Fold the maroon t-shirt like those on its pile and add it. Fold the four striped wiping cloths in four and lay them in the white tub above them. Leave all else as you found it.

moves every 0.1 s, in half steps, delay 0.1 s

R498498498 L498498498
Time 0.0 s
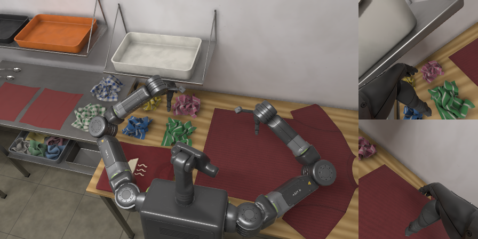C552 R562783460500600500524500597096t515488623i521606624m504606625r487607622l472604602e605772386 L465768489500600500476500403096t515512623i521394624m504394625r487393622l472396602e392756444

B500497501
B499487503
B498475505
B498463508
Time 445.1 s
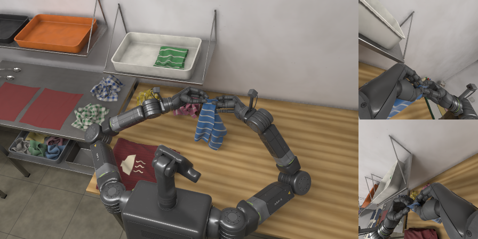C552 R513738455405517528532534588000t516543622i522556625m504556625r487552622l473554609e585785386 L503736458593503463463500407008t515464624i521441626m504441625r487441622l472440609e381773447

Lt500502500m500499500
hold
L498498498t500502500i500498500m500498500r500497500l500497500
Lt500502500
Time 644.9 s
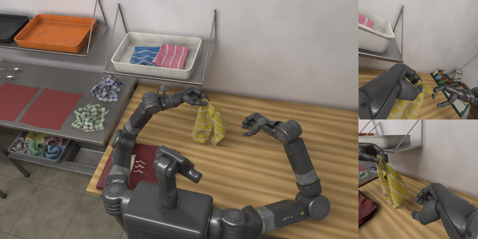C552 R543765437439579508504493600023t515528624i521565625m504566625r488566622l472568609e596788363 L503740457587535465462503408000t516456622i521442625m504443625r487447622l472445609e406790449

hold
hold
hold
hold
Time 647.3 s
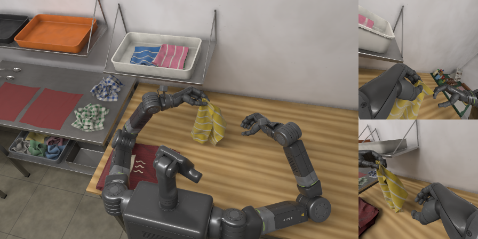C552 R541762437432572515515494599023t515528624i521565625m504566625r488566622l472568609e597788360 L503740457587535465462503408000t516456622i521442625m504443625r487447622l472445609e406790449

R480476494502524526500
R478476496502524526500
R476476498502524526500
R474474498502524526500
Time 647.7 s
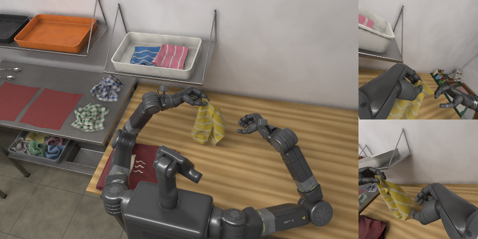C552 R537757437424558528532497595023t515528624i521565625m504566625r488566622l472568609e598789358 L503740457587535465462503408000t516456622i521442625m504443625r487447622l472445609e406790449

R474476498502524526500
R472476500502524526500
R470476502502524526500
R468476502506522524500
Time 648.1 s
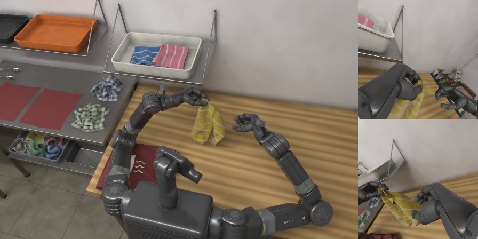C552 R532752437420544541547503588023t515528624i521565625m504566625r488566622l472568609e597788359 L503740457587535465462503408000t516456622i521442625m504443625r487447622l472445609e406790449

R468478502510518520500
R466480504512516518500
R464480505512516516500
R460480505512514516500
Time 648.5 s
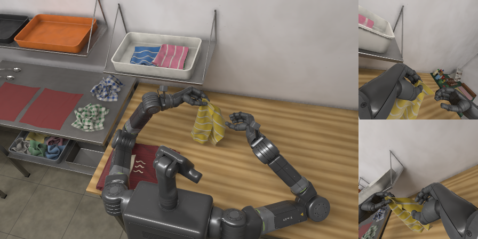C552 R526748439421530553557504582023t515528624i521565625m504566625r488566622l472568609e596789364 L503740457587535465462503408000t516456622i521442625m504443625r487447622l472445609e406790449

R458478507512514516500
R456480507512516516500
R456480507514516516500
R462484507512512514500
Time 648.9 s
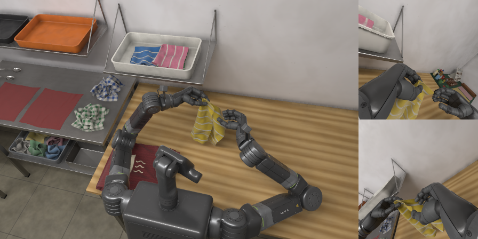C552 R518743441425517564565505576023t515528624i521565625m504566625r488566622l472568609e591790375 L503740457587535465462503408000t516456622i521442625m504443625r487447622l472445609e406790449

R472488506508508510500
R484492502504504506500
hold
hold
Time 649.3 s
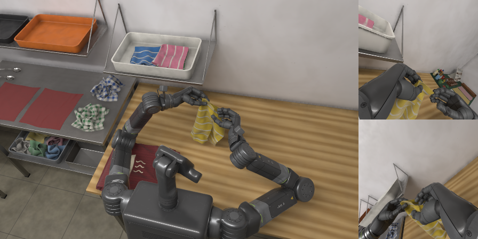C552 R515742442426510567568505574023t515528624i521565625m504566625r488566622l472568609e588790381 L503740457587535465462503408000t516456622i521442625m504443625r487447622l472445609e406790449

R498498498
hold
R496498500
R494498504
R492498508
R488496512
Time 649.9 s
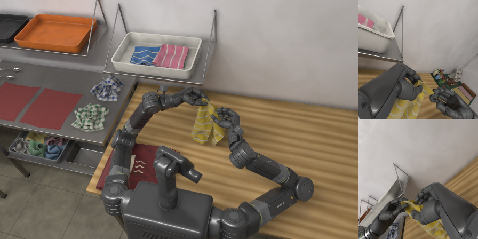C552 R514742443426511567567505574023t515528624i521565625m504566625r488566622l472568609e587790382 L503740457587535465462503408000t516456622i521442625m504443625r487447622l472445609e406790449

R486496514
R486496516
R486498516
R488496516
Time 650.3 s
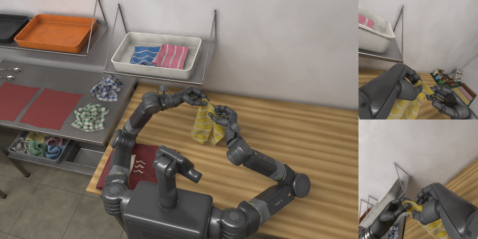C552 R511742446426511567567505574023t515528624i521565625m504566625r488566622l472568609e585790386 L503740457587535465462503408000t516456622i521442625m504443625r487447622l472445609e406790449

R488496514
R490496510
R494498506t500502500r500495500l500496500
R498498504t500507498i500498499m500498499r500494500l500495500
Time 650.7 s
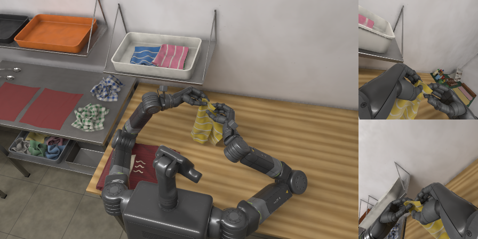C552 R510741449426511567567505574023t515528624i521565625m504566625r488566622l472567609e583790388 L503740457587535465462503408000t516456622i521442625m504443625r487447622l472445609e406790449

R500498502t500502500i500499500m500498500r500498500l500498500
Rt500503500i500497500m500496500r500499500l500498500
R500498500t500501501i500498501m500496501r500497500l500497500
R502498500t500503500i500497500m500495500r500497500
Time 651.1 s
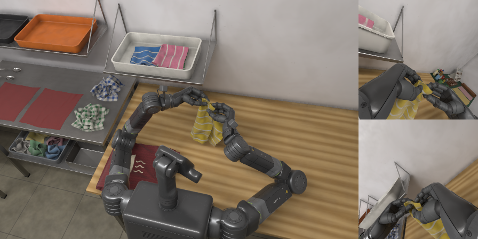C552 R510741449426511567567505574015t515532624i521563625m504562625r488562622l472563609e583790388 L503740457587535465462503408000t516456622i521442625m504443625r487447622l472445609e406790449

R502498500t500504500i500496500m500495500r500495500l500496500
R502496500t500504500i500495500m500496500r500497500
R500496500t500504500i500496500m500495500r500494500l500495500
R500496500t500504500i500495500m500495500r500494500l500494500
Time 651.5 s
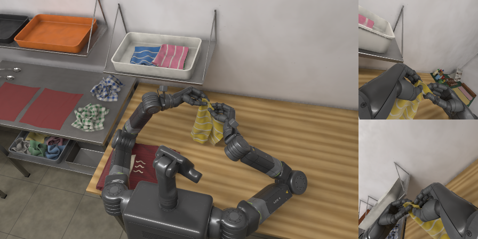C552 R511741450426511567567505574006t515536624i521558625m504557625r488556622l472559609e583790388 L503740457587535465462503408000t516456622i521442625m504443625r487447622l472445609e406790449

R500498500t500504500i500495500m500495500r500494500
Rt500504500i500495500m500495500r500494500l501494500
Rt500504500i500495500m500495500r500495500l501494500
Rt499505500i500494499m500494500
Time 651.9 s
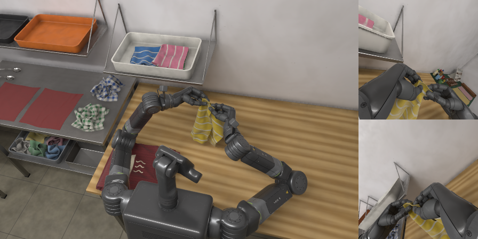C552 R511741450426511567567505574000t515539625i521554626m504551626r488549622l472551610e583790388 L503740457587535465462503408000t516456622i521442625m504443625r487447622l472445609e406790449

Rt500506500i500493499
hold
Rt501512496i499493498m500495498
Rt501521492i499489496m501493496
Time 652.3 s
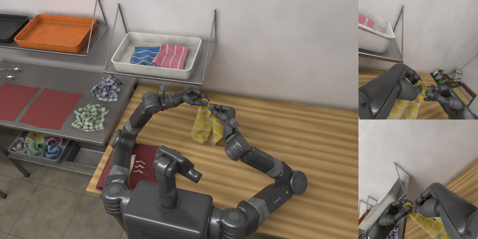C552 R511741450426511567567505574000t515539626i521551626m504549627r488547622l473549609e583790388 L503740457587535465462503408000t516456622i521442625m504443625r487447622l472445609e406790449

Rt502529489i498485494m501491495
Rm501492495
hold
hold
hold
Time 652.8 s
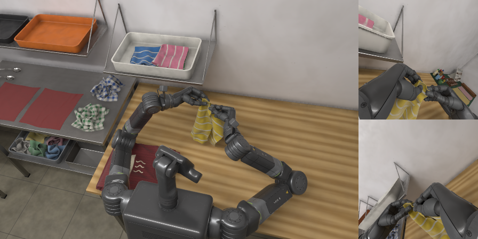C552 R511741450426511567567505574000t514542626i520551626m504549627r488547622l473549609e583790388 L503740457587535465462503408000t516456622i521442625m504443625r487447622l472445609e406790449

hold
hold
hold
hold
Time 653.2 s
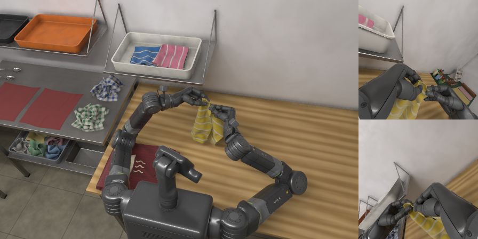C552 R511741450426511567567505574000t514542626i520551626m504549627r488547622l473549609e583790388 L503740457587535465462503408000t516456622i521442625m504443625r487447622l472445609e406790449

hold
hold
hold
Le482490502
Le458470501
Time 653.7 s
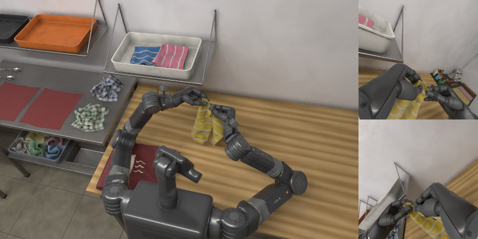C552 R511741450426511567567505574000t514542626i520551626m504549627r488547622l473549609e583790388 L503740457587535465462503408000t516456622i521442625m504443625r487447622l472445609e405789449

Le440452501
Le436442499
Le440442495
Le446440491
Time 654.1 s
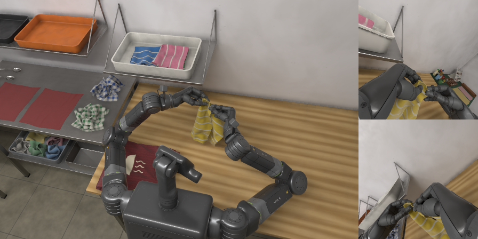C552 R511741450426511567567505574000t514542626i520551626m504549627r488547622l473549609e583790388 L503741457587535465462504408000t516456622i521442625m504443625r487447622l472445609e393779449

Le450438489
Le456442487
hold
Le488482496
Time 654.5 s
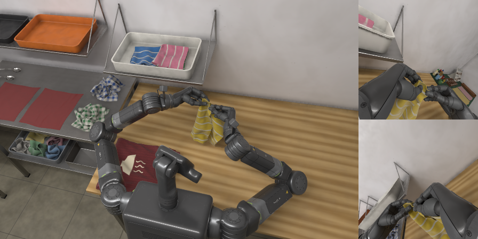C552 R511741450426511567567505574000t514542626i520551626m504549627r488547622l473549609e583790388 L503740457587535465462503408000t516456622i521442625m504443625r487447622l472445609e385768447

hold
hold
hold
hold
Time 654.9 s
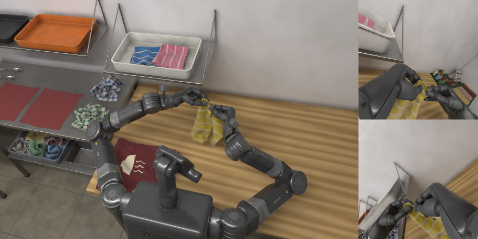C552 R511741450426511567567505574000t514542626i520551626m504549627r488547622l473549609e583790388 L503740457587534465462503408000t516456622i521442625m504443625r487447622l472445609e385767447

hold
hold
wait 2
Lt501488495i499511496r500499500
Lt500496499i500507498m500502499r500497500l500498500
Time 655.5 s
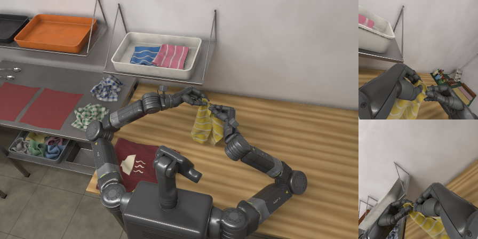C552 R511741450426511567567505574000t514542626i520551626m504549627r488547622l473549609e583790388 L503740457587535465462503408000t516456622i521442625m504443625r487447622l472445609e385767447

Lt499507501i500500499m500498500r500493500l500494500
Lt499510502i500498500m500497500r500493500l500493500
Lt499511502
Lt500507502
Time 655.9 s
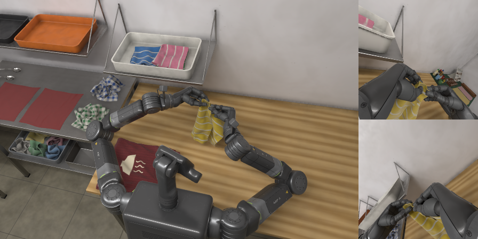C552 R511741450426511567567505574000t514542626i520551626m504549627r488547622l473549609e583790388 L503740457587535465462503408007t515463623i521441625m504441625r487441622l472439609e385767447

Lt500504501i500498501m500498501r500498500l500497500
Li500498500
Lt500502500i500497500m500497500r500497500l500496500
hold
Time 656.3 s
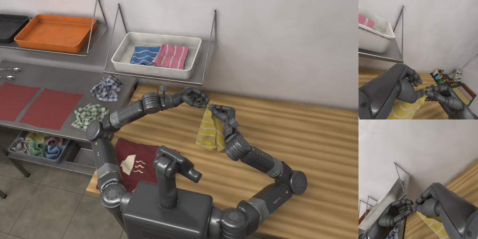C552 R511741450426511567567505574000t514542626i520551626m504549627r488547622l473549609e583790388 L503740457587535465462503408015t515468625i521439626m504438626r487438622l472436609e385767447

hold
hold
Lt500502500i500498500m500498500r500498500l500498500
hold
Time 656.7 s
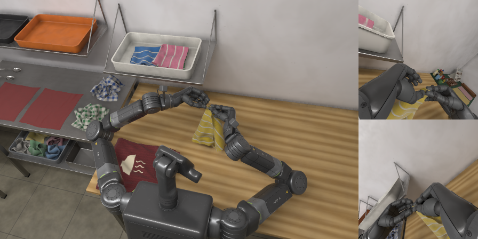C552 R511741450426511567567505574000t514542626i520551626m504549627r488547622l473549609e583790388 L503740457587535465462503408018t515470625i521437625m504437625r487436622l472434609e385767447

Li500498500
hold
Lt501502500i500498500m500498500r500497500l500498500
hold
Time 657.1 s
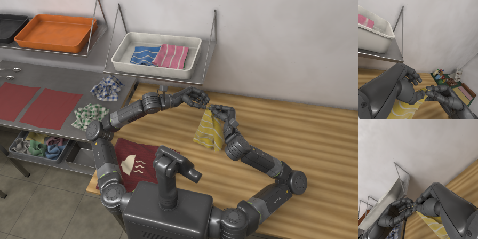C552 R511741450426511567567505574000t514542626i520551626m504549627r488547622l473549609e583790388 L503740457587535465462503408022t514471625i521435625m504435625r487434622l472432609e385767447

hold
hold
R500496498 L494498500t500501500i500499500m500499500
R504496496e508496490 L486498504
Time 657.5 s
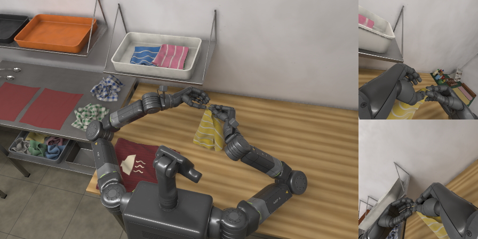C552 R511741450426511567567505574000t514542626i520551626m504549627r488547622l473549609e583790388 L503740457587535465462503408025t515473625i521433625m504433625r487432622l472430609e385767447

R508494492500498500500 L476500510502500502500t500502500i500498500m500498500r500498500l500498500
R514492490500496500500 L468500514502500504500
R520490490500492500500 L468504516502500506500t500502500i500498500m500498500l500498500
R524488490496486498500 L476506512
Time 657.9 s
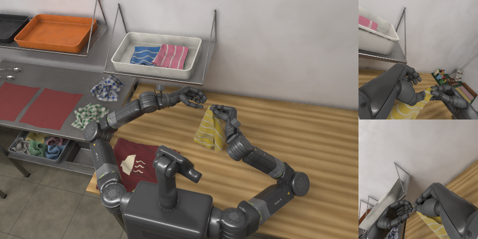C552 R513740449425511565566505575000t514542626i520551626m504549627r488547622l473549609e586790384 L498741459586536465462503408029t515475625i521431625m504431625r487430622l472429609e381768445

R528486488494478498500 L486512510502500506500
R532482488490472498500 L494518506502502506500
R536480487490468498500 L496524506502502508500
R538476487490468498500 L496530504500502508500
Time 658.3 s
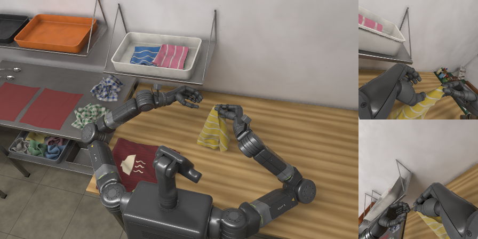C552 R518738447416515552554509584000t514542626i520551626m504549627r488547622l473549609e591789376 L496744461585540465461503408031t515476625i521430625m504430625r487430622l472428609e379769445

R536478487490468498500 L496534504500500506500
R536476487488468496500 L498540502500500506500
R536480487488466496500 L498540502502500506500
R534480486488466496500 L498538502502502508500
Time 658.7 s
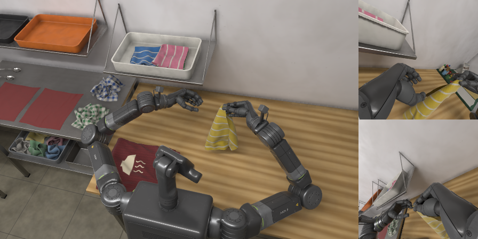C552 R526734444407520532535514593000t514542626i520551626m504549627r488547622l473549609e593787374 L495752462583544465460501408031t515476625i521430625m504430625r487430622l472428609e378772444

R532484488490466496500 L498538500
R528486488492466494500 L500536498500500504500
R526488490494466492500 L504536496e496510498
R524488490494468492500 L508534496500500502500
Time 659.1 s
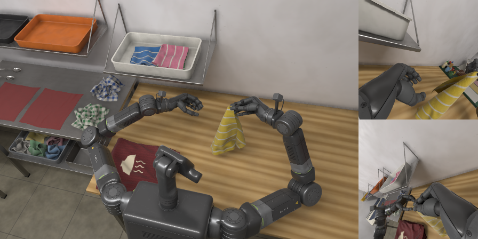C552 R532732441403524508513520597000t514542626i520551626m504549627r488547622l473549609e591784377 L495760463581547465460500408031t515476625i521430625m504430625r487430622l472428609e377775444

R524488490494468492500 L510534496502500502500
R524490490494468490500 L512534494502500502500
R522490490494466490500 L516536492i500501500m500501500
R520490490494466490500 L520538492500500502500
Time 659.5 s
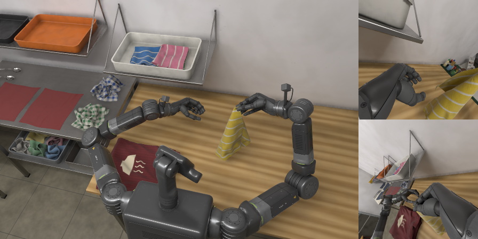C552 R538730439406530486493524597000t514542626i520551626m504549627r488547622l473549609e589778383 L498767462580548465460500408031t515476625i521430625m504430625r487430622l472428609e378777444

R520492492494466492500e484460528 L522536490
R520494492494468492500e488456520 L524536492502500502500
R516494492494472492500e492456512 L522532492t500499500r500501500l500501500
R512494492496476492500e492462508 L520526492
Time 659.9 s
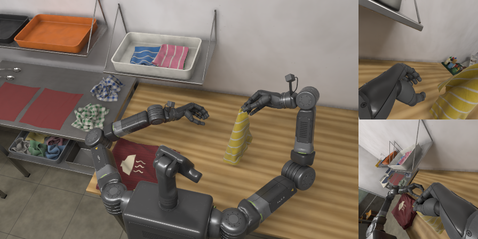C552 R542729436413534464473529592000t514542626i520551626m504549627r488547622l473549609e586770387 L503775461580550465460500408030t515476625i521431625m504431625r487430622l472428609e382781445

R506496494498484496500e494474508 L512516494
L504506496
hold
hold
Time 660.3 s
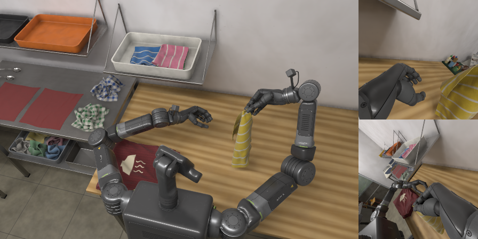C552 R544729435418535455465531588000t514542626i520551626m504549627r488547622l473549609e585767388 L505778460579550465460500408029t515475625i521431625m504431625r487431622l472429609e383782445

hold
hold
hold
hold
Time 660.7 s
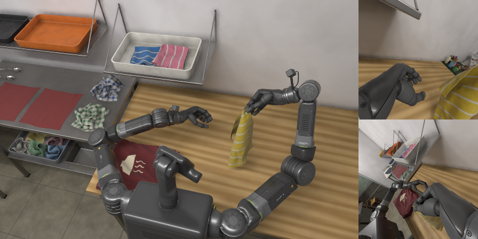C552 R544729435418535455465531589000t514542626i520551626m504549627r488547622l473549609e585767388 L505778460579550465460500408029t515475625i521431625m504431625r487431622l472429609e383782445

hold
hold
hold
hold
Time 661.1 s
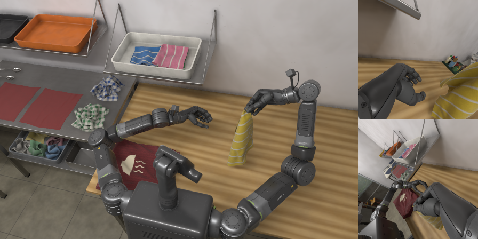C552 R544729435418535455465531589000t514542626i520551626m504549627r488547622l473549609e586767388 L505778460579550465460500408029t515475625i521431625m504431625r487431622l472429609e383782445

hold
hold
hold
hold
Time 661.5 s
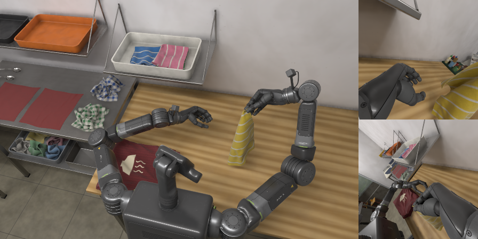C552 R544729435418535455465531589000t514542626i520551626m504549627r488547622l473549609e586767388 L505778460579550465460500408029t515475625i521431625m504431625r487431622l472429609e383782445

hold
hold
hold
hold
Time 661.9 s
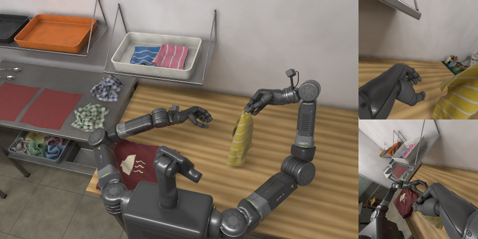C552 R544729435418535455465531589000t514542626i520551626m504549627r488547622l473549609e586767388 L505778460579550465460500408029t515475625i521431625m504431625r487431622l472429609e383782445

hold
hold
hold
hold
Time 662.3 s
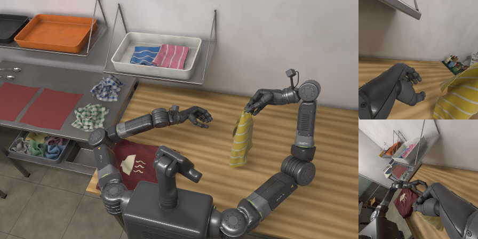C552 R544729435418535455465531589000t514542626i520551626m504549627r488547622l473549609e586767388 L505778460579550465460500408029t515475625i521431625m504431625r487431622l472429609e383782445

hold
hold
hold
hold
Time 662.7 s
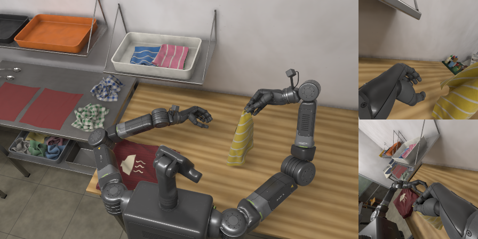C552 R544729435418535455465531589000t514542626i520551626m504549627r488547622l473549609e586767388 L505778460579550465460500408029t515475625i521431625m504431625r487431622l472429609e383782445

hold
hold
hold
hold
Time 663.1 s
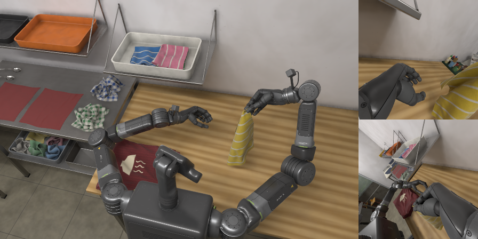C552 R544729435418535455465531589000t514542626i520551626m504549627r488547622l473549609e586767388 L505778460579550465460500408029t515475625i521431625m504431625r487431622l472429609e383782445

hold
hold
hold
hold
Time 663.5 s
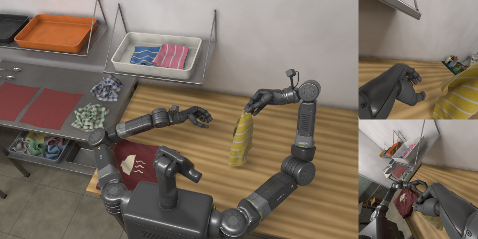C552 R544729435418535455465531589000t514542626i520551626m504549627r488547622l473549609e586767388 L505778460579550465460500408029t515475625i521431625m504431625r487431622l472429609e383782445

hold
hold
hold
hold
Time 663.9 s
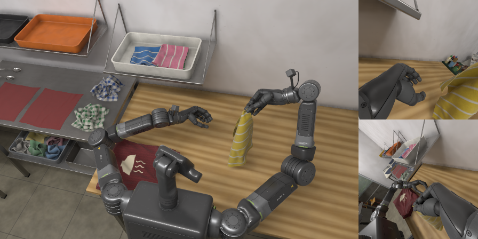C552 R544729435418535455465531589000t514542626i520551626m504549627r488547622l473549609e586767388 L505778460579550465460500408029t515475625i521431625m504431625r487431622l472429609e383782445

hold
hold
hold
hold
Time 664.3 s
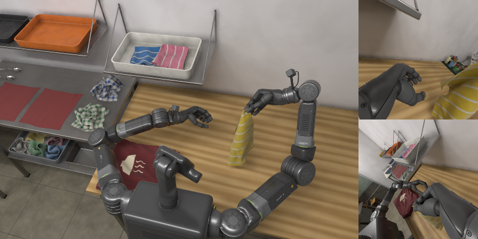C552 R544729435418535455465531589000t514542626i520551626m504549627r488547622l473549609e586767388 L505778460579550465460500408029t515475625i521431625m504431625r487431622l472429609e383782445

hold
L502500486500494500500
L506502474500486500500
L513504458500476500500
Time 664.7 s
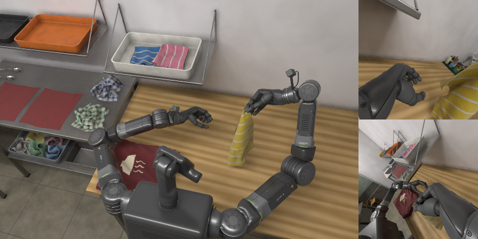C552 R544729436418535455465531589000t514542626i520551626m504549627r488547622l473549609e586767388 L506778458581550469464500407029t515475625i521431625m504431625r487431622l472429609e384782446

L517504452500470498500
L523506450500466496500e554514515
L525506454498464496500i500501500m500501500e566512515
L527506460498464496500e580510515
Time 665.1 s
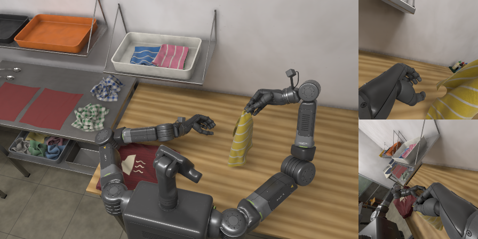C552 R544729435418535455465531589000t514542626i520551626m504549627r488547622l473549609e585767388 L510780450586549487485500401029t515475625i521431625m504431625r487431622l472429609e393785448

L529506464500466496500t500499500m500499500r500501500l500501500e588508513
L530508470500466496500m500501500
L532506476500466496500
R498496498 L534508482500464496500m500501500
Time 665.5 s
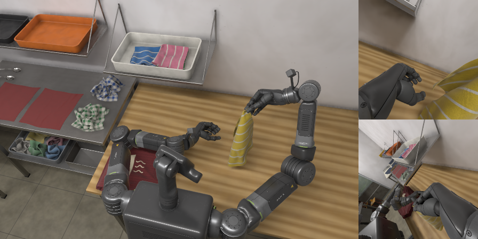C552 R544729436418535455465531589000t514542626i520551626m504549627r488547622l473549609e585767388 L517781445589546507508500400027t515474625i521432625m504432625r487432622l472430609e411786450

L536510489500466496500
L538510493500468496500e592498487
L540510497502468496500
L534506500502472498500
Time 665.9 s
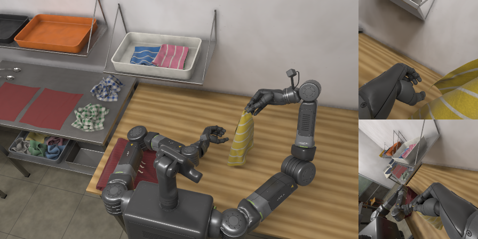C552 R544729435418535455465531589000t514542626i520551626m504549627r488547622l473549609e585767388 L525783445586543528531500405027t515474625i521432625m504432625r487432622l472430609e430786448

L526504502502480498500
L512500502500490498500
hold
hold
